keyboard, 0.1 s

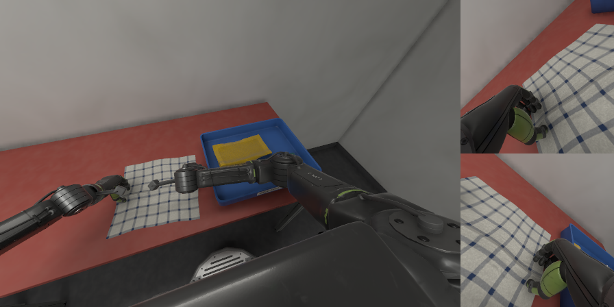R -163 594 320, -1 100 0, -21 0 98, 37, tips 15 19 124, 21 72 125, 4 71 125, -13 70 122, -28 69 109. L -423 594 268, -1 100 0, 21 1 -98, 34, tips 15 -21 124, 21 -70 126, 4 -69 125, -12 -68 122, -28 -73 109. Base. Camera 609, 0 78 62, 100 0 0

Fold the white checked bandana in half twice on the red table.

R> s1 x1 index 0 -1 0 middle 0 -1 0 ring 0 -1 0 little 0 -2 0 L> s2 x9 thumb 0 -1 0 index 0 1 0 middle 0 1 0 ring 0 2 0 little 0 1 0
